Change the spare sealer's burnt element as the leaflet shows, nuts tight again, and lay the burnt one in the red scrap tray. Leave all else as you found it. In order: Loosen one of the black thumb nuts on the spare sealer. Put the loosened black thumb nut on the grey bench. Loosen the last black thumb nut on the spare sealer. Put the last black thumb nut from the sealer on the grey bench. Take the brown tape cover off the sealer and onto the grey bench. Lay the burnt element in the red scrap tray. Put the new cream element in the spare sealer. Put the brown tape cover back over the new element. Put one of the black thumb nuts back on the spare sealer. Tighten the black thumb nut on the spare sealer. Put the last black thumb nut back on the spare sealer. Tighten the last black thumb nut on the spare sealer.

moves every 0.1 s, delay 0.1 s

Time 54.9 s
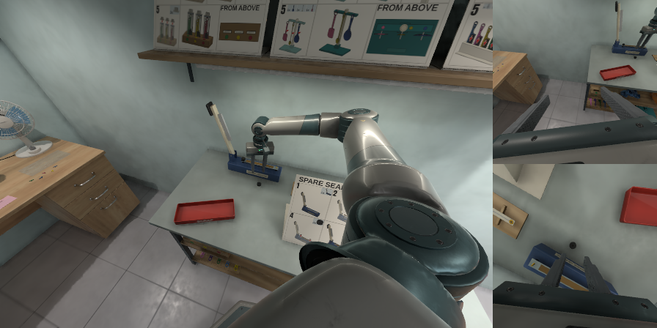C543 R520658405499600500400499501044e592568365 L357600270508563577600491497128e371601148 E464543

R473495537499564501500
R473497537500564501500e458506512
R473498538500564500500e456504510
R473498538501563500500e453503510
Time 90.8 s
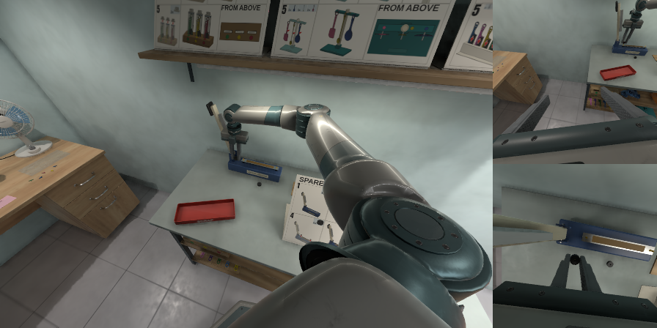C543 R491652419500600502593500464023e561569373 L357600270508563577600491497128e371601148 E464543

R535513466499565501500
R535527474499567501500
R526541482499568501500
R515551490499568501500
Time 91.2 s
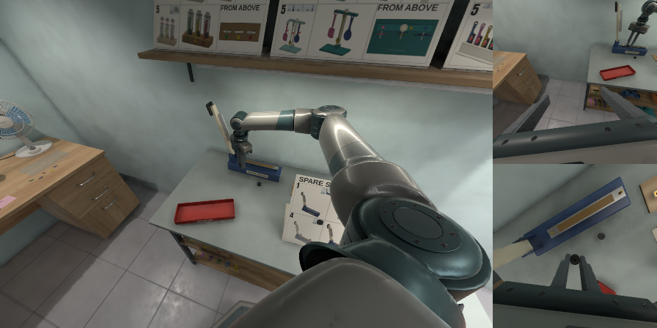C543 R499656410500600502554501416023e573569371 L357600270508563577600491497128e371601148 E464543

R507554495499565501500e495526496
R503553498499561501500
R501546499500549501500
R501535499500531500500
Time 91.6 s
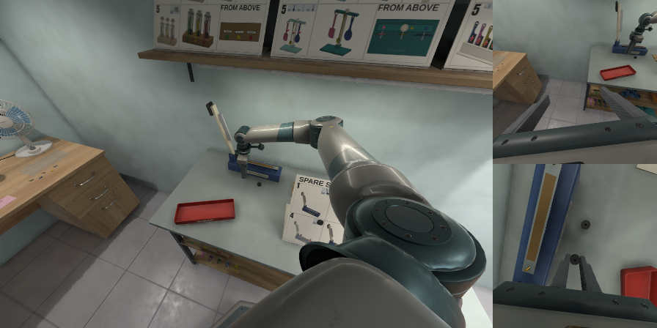C543 R502675407500600500476500403023e574577369 L357600270508563577600491497128e371601148 E464543

R501523499
R501512499
hold
hold
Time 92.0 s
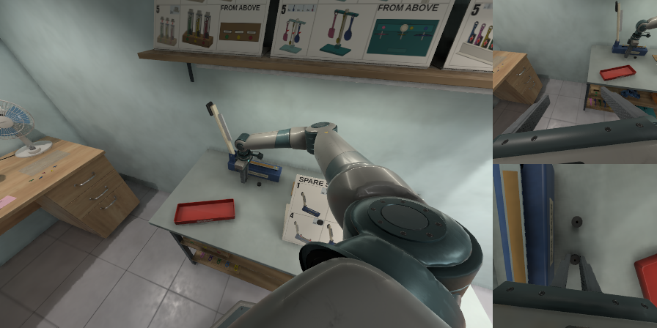C543 R502682407500600500458500409023e571583368 L357600270508563577600491497128e371601148 E464543

hold
R501500499500500500521
hold
hold
hold
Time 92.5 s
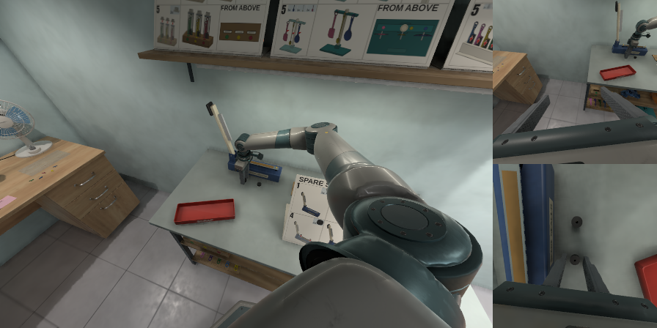C543 R502683407501600500458500409044e571583368 L357600270508563577600491497128e371601148 E464543

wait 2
R500488500501500502500
R500476500502500504500
R498459501505499510500
R498447502507498515500
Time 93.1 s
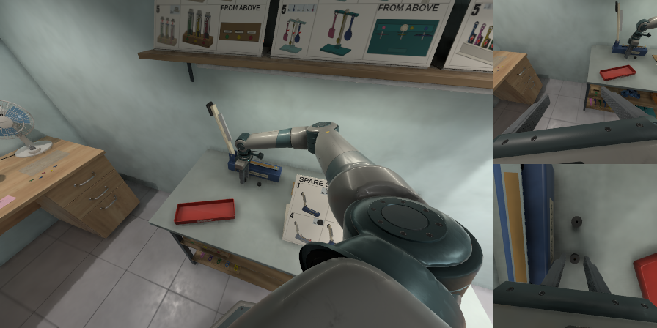C543 R502680407499600501458500409044e573582368 L357600270508563577600491497128e371601148 E464543

R504441507508497519500
R512443512508496520500e558476484
R525456521508496521500e558481480
R535470527508496521500e557486476
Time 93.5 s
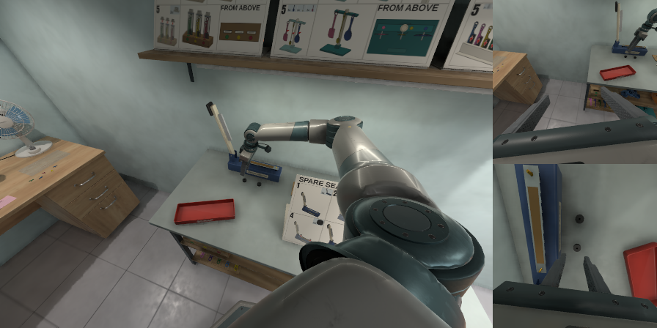C543 R503663409481598509460501408044e589575366 L357600270508563577600491497128e371601148 E464543

R543483532508497521500e553492474
R545491532508497520500
R538494528507498517500
R529497521505498512500
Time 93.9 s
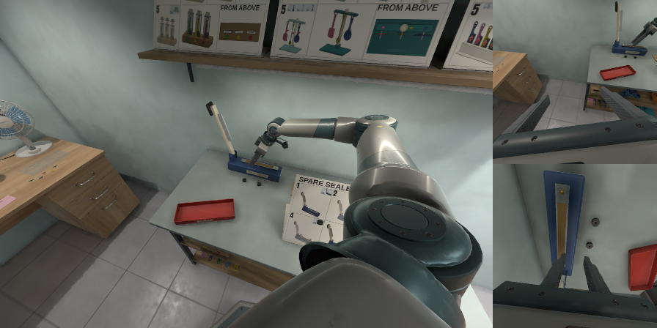C543 R514656418459590515464500407044e606571358 L357600270508563577600491497128e371601148 E464543

R517497513503499507500
hold
hold
hold
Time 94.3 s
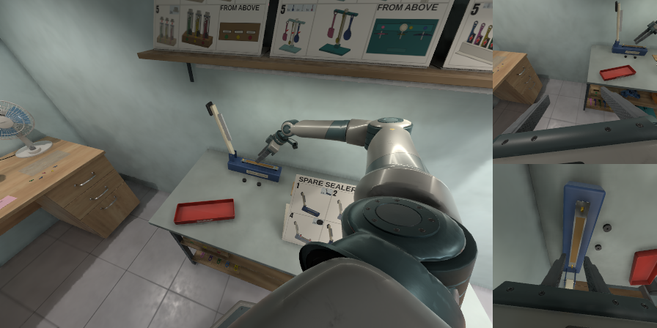C543 R522655424449584518466500406044e612571354 L357600270508563577600491497128e370601148 E464543

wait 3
R500500498
R499500498
hold
hold
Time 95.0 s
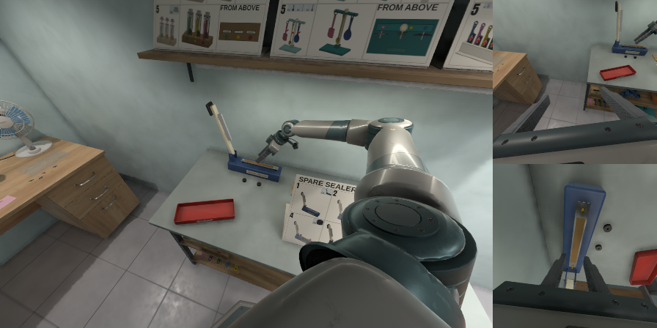C543 R522655424449584518466500406044e612571354 L357600270508563577600491497128e371601148 E464543

hold
hold
Re498496502
Re497493503
Re496488505
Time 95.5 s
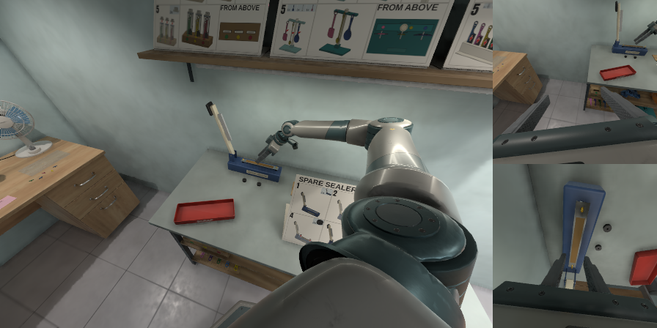C543 R521655424449584518466500406044e612571354 L357600270508563577600491497128e370601148 E464543

Re496486505
hold
Re496488504
Re495488504
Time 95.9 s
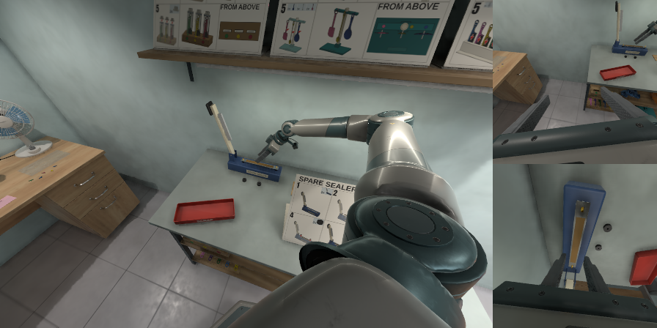C543 R521655424449584518466500406044e611566355 L357599270508563577600491497128e370601148 E464543

hold
hold
hold
hold
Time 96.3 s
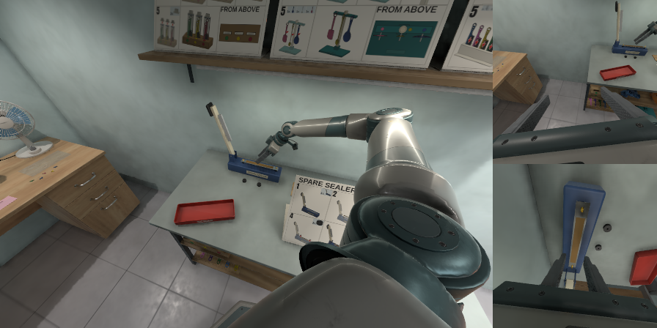C543 R521656424449584518466500406044e610564356 L357601270508563577600491497128e371602148 E464543

R500500499
R501510500e493501505
R501520500
R501525500
R501522500
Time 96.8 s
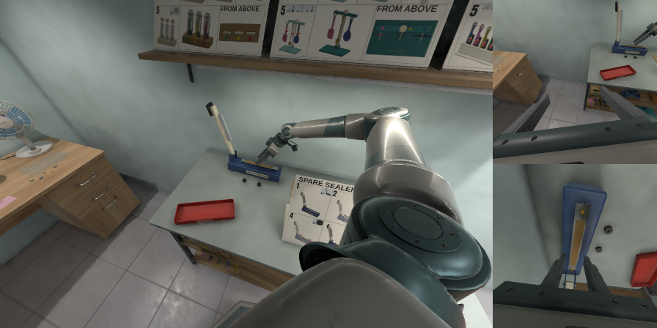C543 R521659424449584518466500406044e609564357 L357600270508563577600491497128e371601148 E464543

R501514500
hold
hold
hold
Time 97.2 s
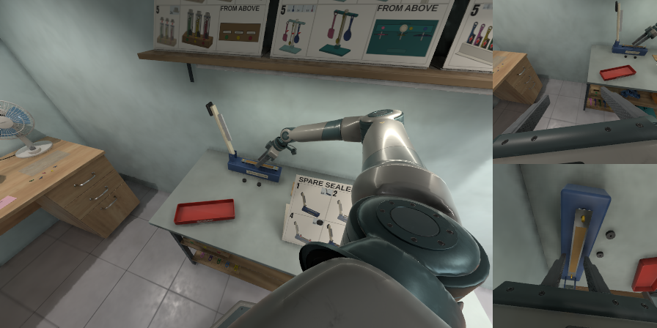C543 R522664424449584518466500406044e607566358 L357600270508563577600491497128e371601148 E464543

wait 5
R500498500500499500460
R500499500500499500460
R500499499500500500460
R501499499501500500490
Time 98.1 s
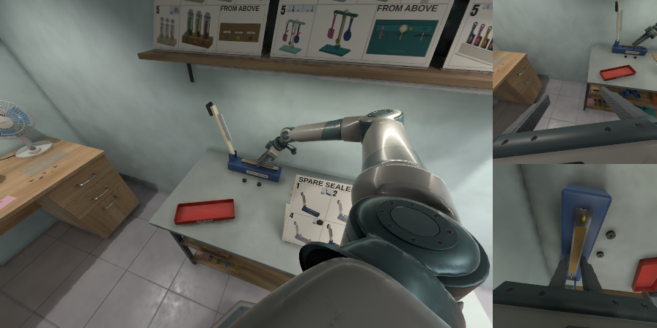C543 R522664424449584518466500406025e607567358 L357600270508563577600491497128e371601148 E464543

R501499499501500500490
R501499499500500500490
hold
hold
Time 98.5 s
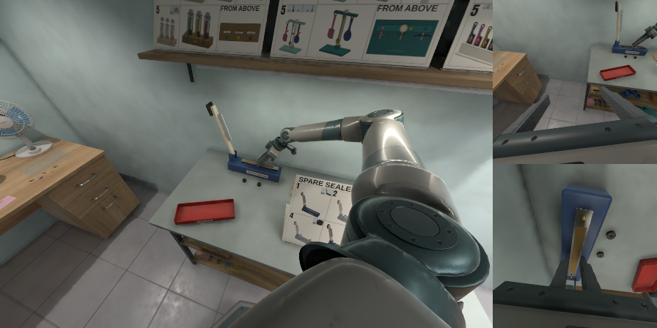C543 R522664424449584518466500406025e607567358 L357600270508563577600491497128e371601148 E464543

hold
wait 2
R500493499
R500485499
R499473498
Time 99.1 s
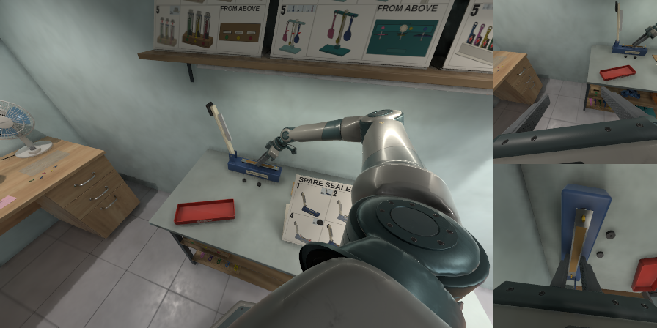C543 R522664424449584518466500406025e607567357 L357600270508563577600491497128e371601148 E464543

R494465496
R479469488
R461478480
R446490473e478495514
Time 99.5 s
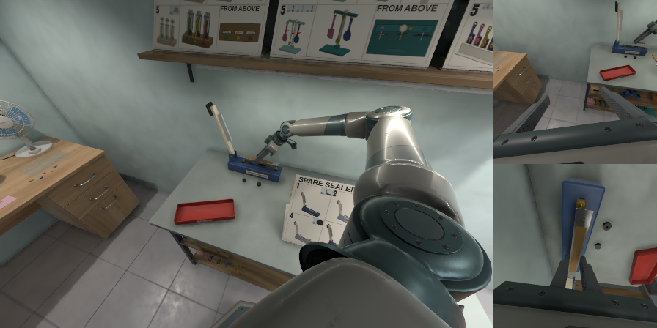C543 R518654423449584518466500406025e609563357 L357600270508563577600491497128e371601148 E464543

R438496470e470497518
R436499469e466498519
R437501468e464498519
R437502468
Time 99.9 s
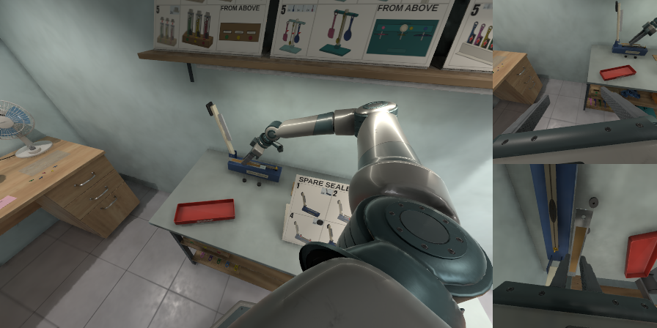C543 R499653414450585518466500406025e602562361 L357600270508563577600491497128e371601148 E464543

R438506468
R444517472
R453533476
R469549484
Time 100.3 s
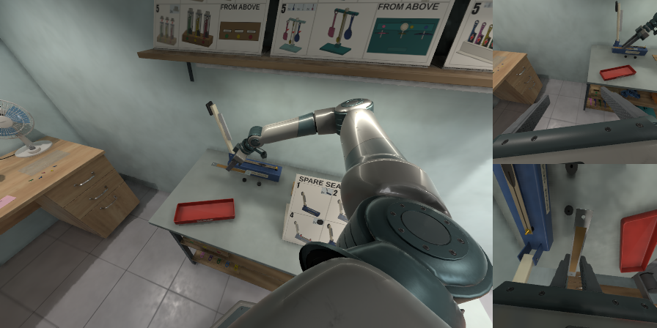C543 R480656404450585518466500406025e589562367 L357599270508563577600491497128e371601148 E464543

R484559490e469532505
R495558496
R500550498
R502538499
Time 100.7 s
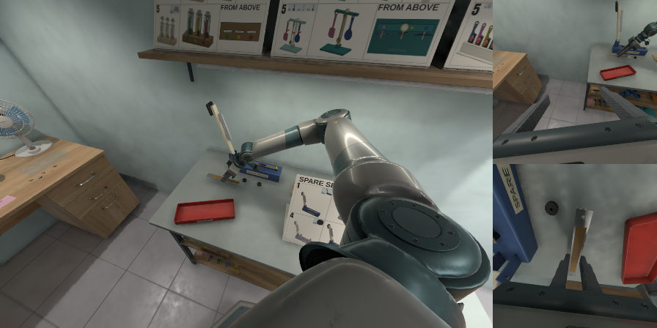C543 R474674401449584518466500406025e579572369 L357600270508563577600491497128e371601148 E464543

R501526499
hold
R501506499
hold
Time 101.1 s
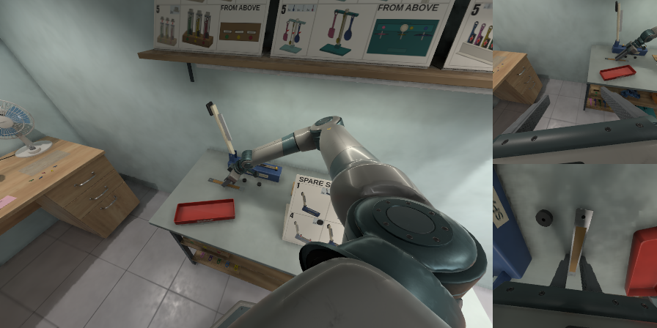C543 R474682401449584518466500406025e576578369 L357600270508563577600491497128e371601148 E464543

R501502499500499500500
hold
hold
hold
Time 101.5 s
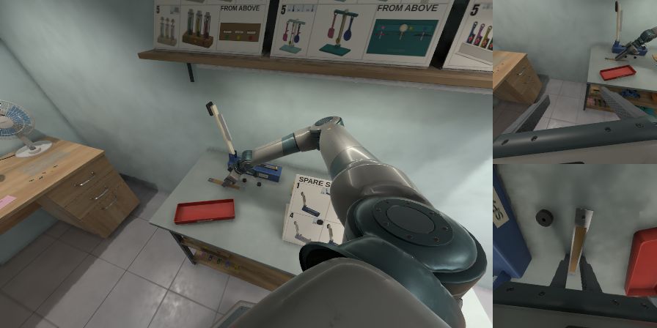C543 R473682401449584518467500406025e576578369 L357600270508563577600491497128e371601148 E464543

hold
R501501499500500500519
hold
hold
hold
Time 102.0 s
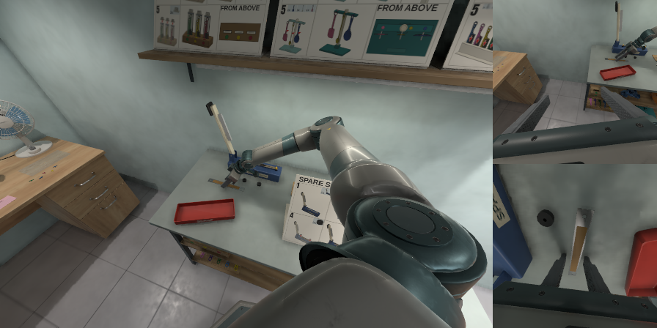C543 R474682402449584518467500406043e576578369 L357600270508563577600491497128e371601148 E464543

hold
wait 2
R501489497500500499500
R501475497500500499497
R500456499e508474503
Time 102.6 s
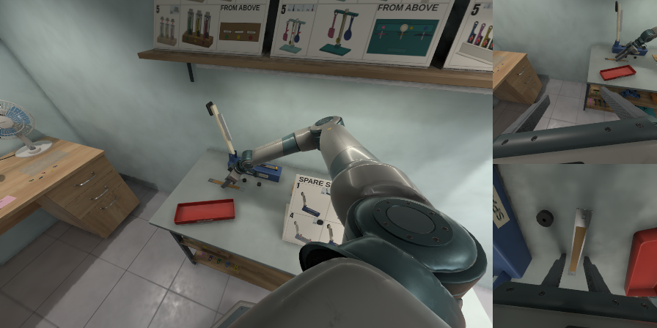C543 R474682401449584518467500406044e576578369 L357600270508563577600491497128e371601148 E464543

R503443501e513469502
R511438504499500499500e519465500
R522442509e526469496
R537457516499500499500e533473492
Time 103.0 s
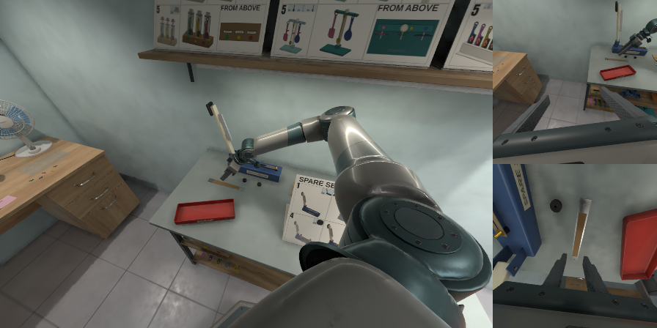C543 R475664402450585518466501406040e581569369 L357600270508563577600491497128e371601148 E464543

R549473522499500499500
R558488526
R562495528
R563498529500500499500
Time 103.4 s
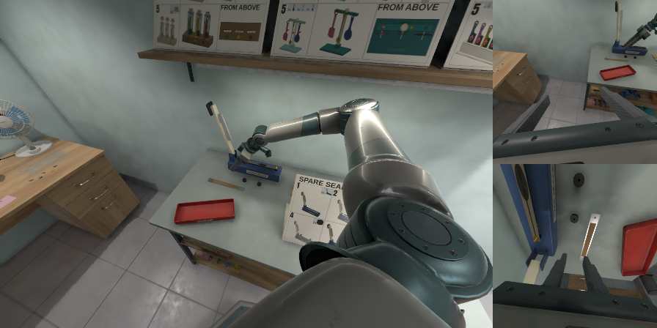C543 R490655409451585518466500406040e592562366 L357600270508563577600491497128e371601148 E464543

R563499528
R562500528500501499500e526500486
R559500526500501499500e523499487
R549499522
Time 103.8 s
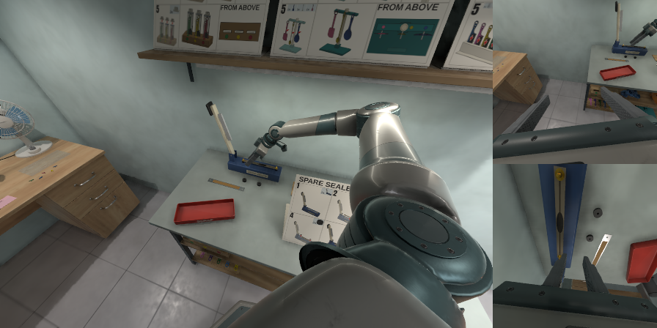C543 R510655418452586517466500406040e603562360 L357600270508563577600491497128e371601148 E464543

R536500515500500499500
R521499509
hold
hold
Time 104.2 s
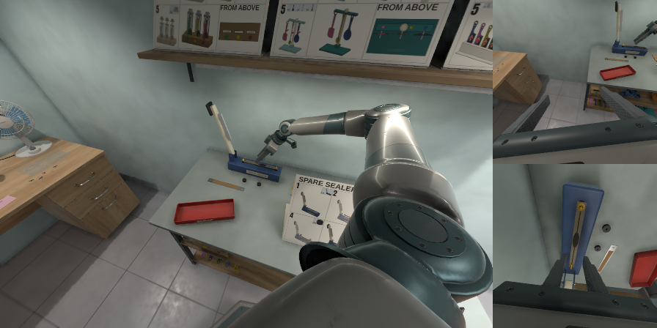C543 R521655423452586517466500406040e608562357 L357600270508563577600491497128e370601148 E464543

hold
hold
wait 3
R501510500
R501520500
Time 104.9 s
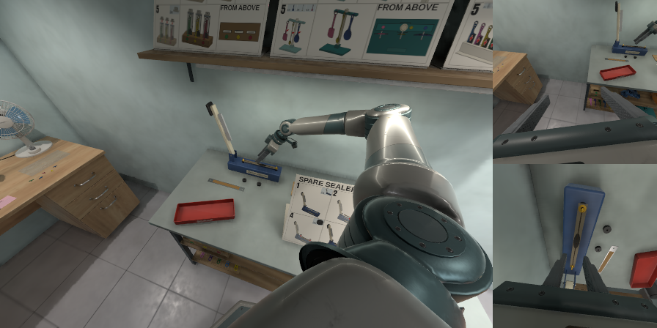C543 R521656424452586517466500406040e609562357 L357600270508563577600491497128e371601148 E464543

R501526500
R500523500
R500515500
hold
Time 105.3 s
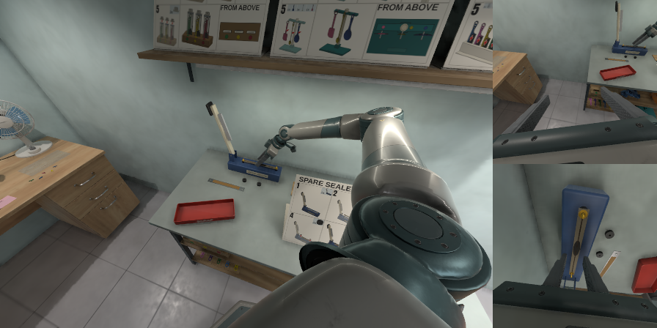C543 R522663424452586517466500406040e607565358 L357600270508563577600491497128e371601148 E464543

hold
hold
R501499499500500500460
hold
hold
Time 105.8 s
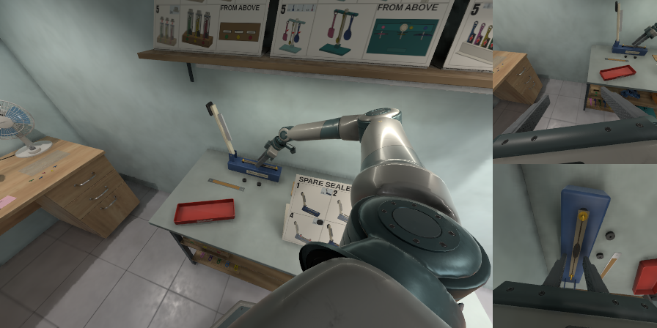C543 R522664424452586517466500406040e606566358 L357600270508563577600491497128e371601148 E464543

hold
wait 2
R500492499
R500484499
R499472497500499500500
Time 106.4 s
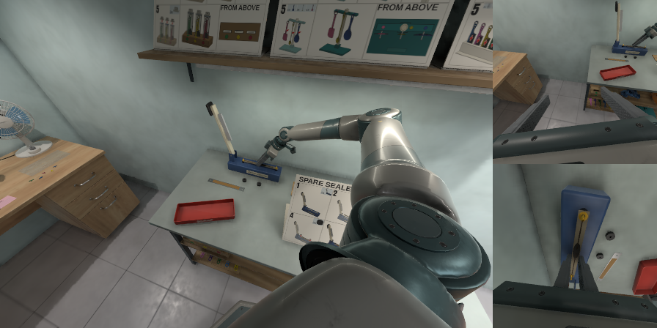C543 R522664424452586517466500406017e606566358 L357600270508563577600491497128e371601148 E464543

R497464491500498500500
R489468474500495500500e510486495
R479477456500494500500e509488495
R473489441500492500500e507492496
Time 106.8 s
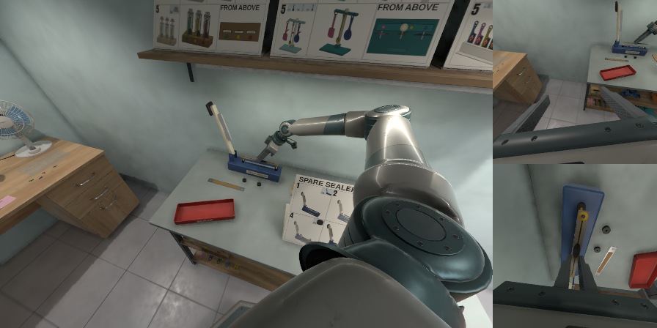C543 R521655422452586517468500405017e609562357 L357600270508563577600491497128e371601148 E464543

R469495434499492501500
R467498432499491501500
R465498433499491501500
R462499435499491500500
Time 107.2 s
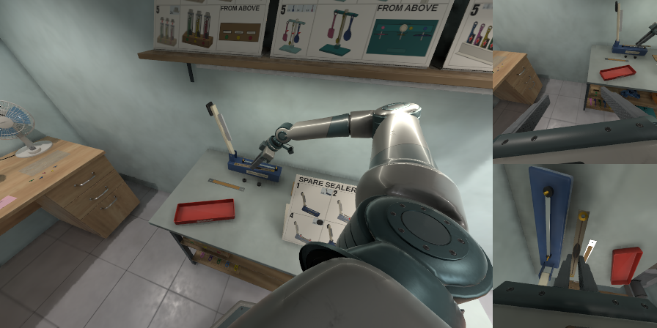C543 R511652403451586513476500403017e612560355 L357600270508563577600491497128e371601148 E464543

R458499438500491500500e482501512
R453500442500491500500
R448500447500491501500
R444500452499491501500
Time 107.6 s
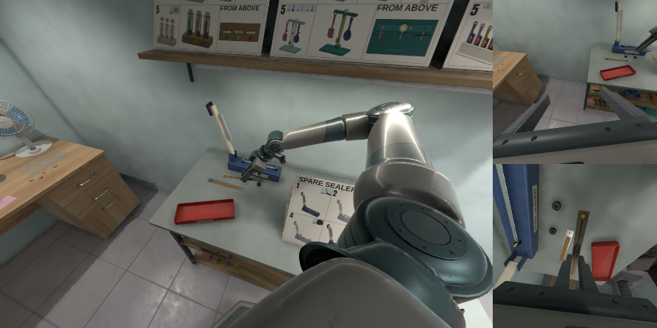C543 R498652383450586508485501401017e608561358 L357600270508563577600491497128e370601148 E464543

R440500457499491501500e449507525
R437500460499491500500e440507526
R435500464500492500500e436506525
R435503467500492500500
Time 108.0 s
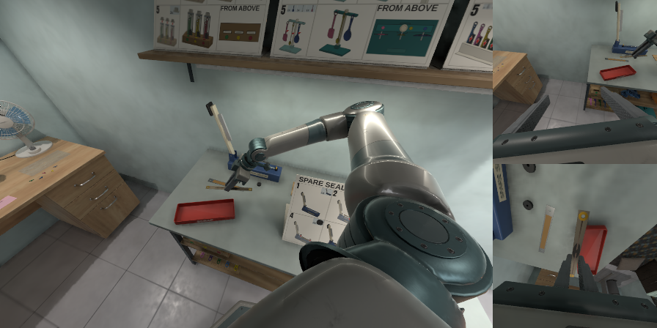C543 R480653368449586502495500400017e593563365 L357600270508563577600491497128e371601148 E464543

R437509469500492501500
R448523474500492501500
R461537479500492501500
R478540487501494501500
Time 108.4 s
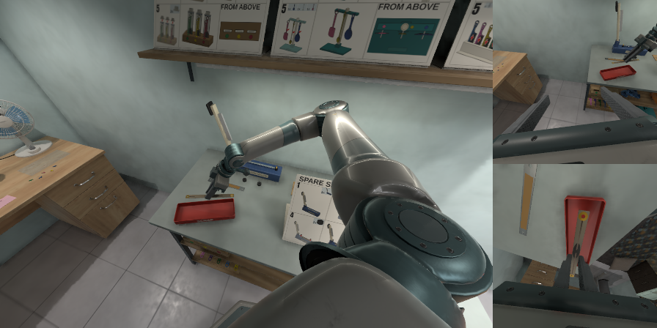C543 R459655358449586497504499400017e572566372 L357599270508563577600491497128e371601148 E464543

R490533493501495501500
R498519498
hold
R501502500500500500500
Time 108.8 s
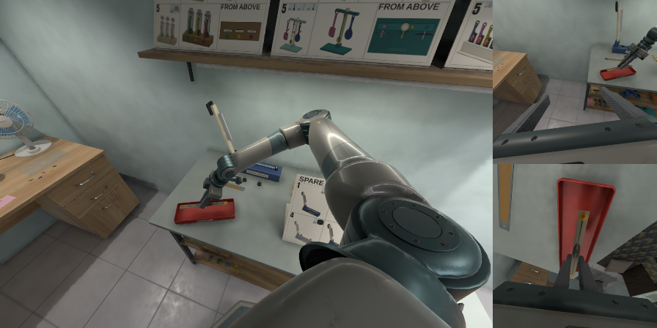C543 R453667355449586495511500401017e565574372 L357599270508563577600491497128e371601148 E464543

hold
hold
hold
hold
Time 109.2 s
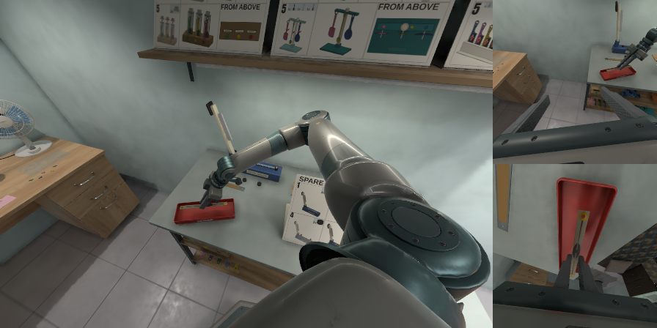C543 R453667355449586494511500401017e564574372 L357599270508563577600491497128e371601148 E464543

hold
R502499499
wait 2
R501510499500499500500
R501520499e492508499
R501530499
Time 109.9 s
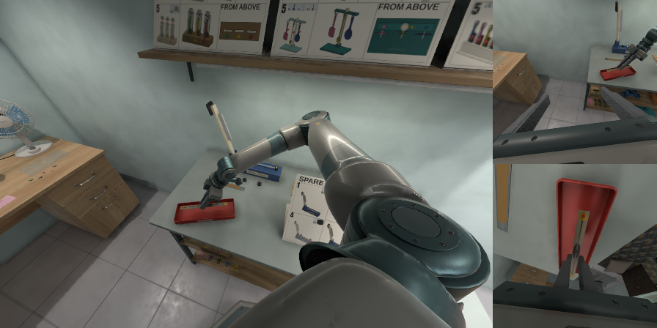C543 R454668355449586494511500401017e564574372 L357599270508563577600491497128e371601148 E464543

R501532499
R501528500
R501521499
R501512499
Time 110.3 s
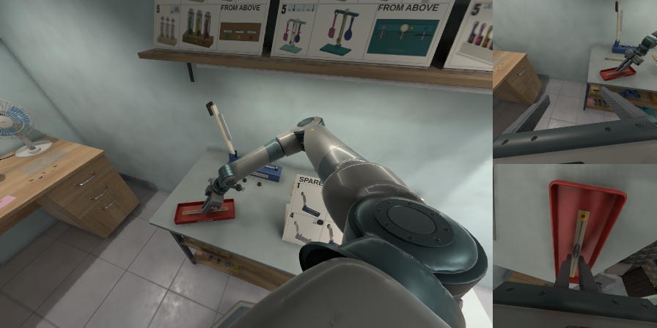C543 R453679355449586494512500401017e562580371 L357600270508563577600491497128e371601148 E464543

hold
R501501500
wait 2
R501499500500500500519
hold
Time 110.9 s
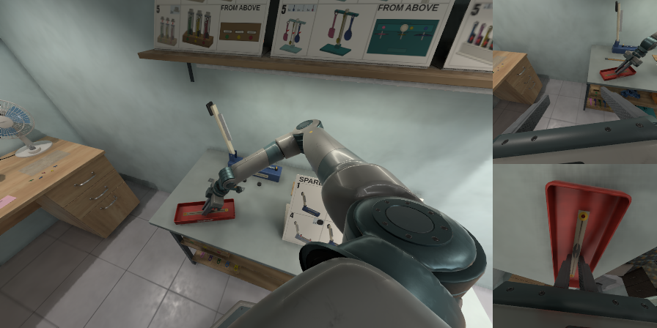C543 R453681355449586494512500401017e561582370 L357600270508563577600491497128e371601148 E464543

hold
R501499499
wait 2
R501489499
R501477500
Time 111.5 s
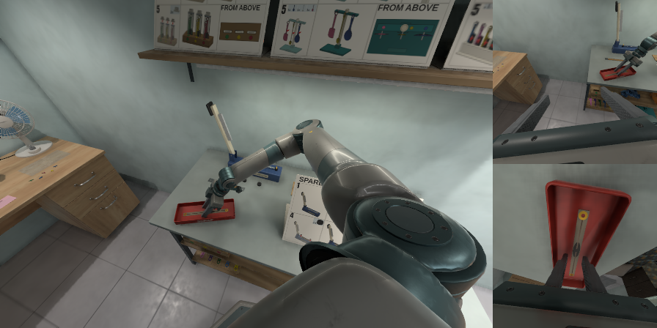C543 R453681355449586494512500401036e561582370 L357600270508563577600491497128e371601148 E464543

R501458500500501500500
R502444501500502500504
R505436504500503500500e513463505
R511435511500504500500e519459504
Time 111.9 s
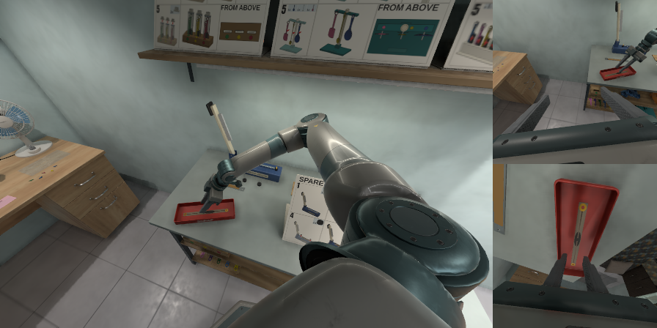C543 R454668355449586495510500401040e564576371 L357600270508563577600491497128e371601148 E464543

R523448523500504500500
R534464535500504500500
R543480545499504500500
R547490550499505500500
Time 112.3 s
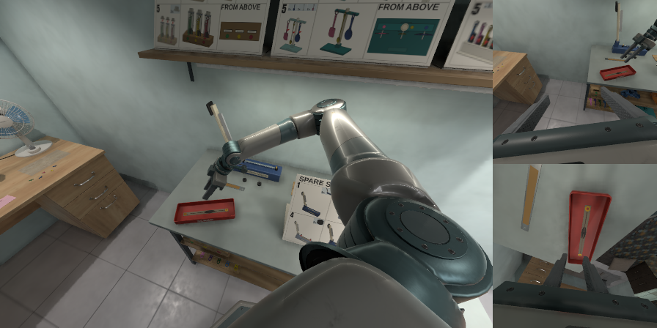C543 R461652363449586497506500400040e573564372 L357599270508563577600491497128e371601148 E464543

R549497552500505500500e543491488
R550499552500505500500e537492488
R550499552500504500500
R550499552500505500500
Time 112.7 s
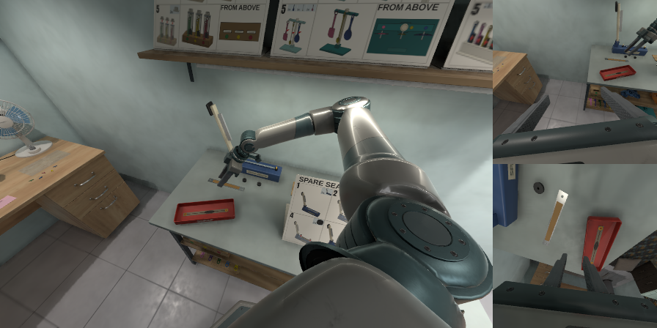C543 R476651380449586500500500400040e587561368 L357600270508563577600491497128e371601148 E464543

R551500550500505500500
R553500548501505500500
R556499545501505500500
R559499541501505500500
